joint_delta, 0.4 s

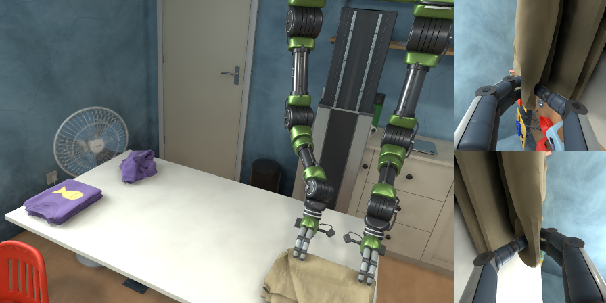R joints -31 14 57 -18 -49 40, 632 9 73, 92 1 -40, 40 0 92, 7, tips 0 -10 141, 12 14 146, -12 14 146. L joints -3 3 72 -1 -48 3, 633 205 73, 92 0 -40, -40 0 -92, 7, tips 0 12 142, 12 -13 145, -12 -12 146. Torso joints 768. Base. Camera 1475 93 798, -83 -36 -42, -42 90 7

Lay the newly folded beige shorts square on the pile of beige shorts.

R496504468481530523493t500516492i500482492m500481492 L500500475500534500493t500481491i500518493m500519491 B500500500
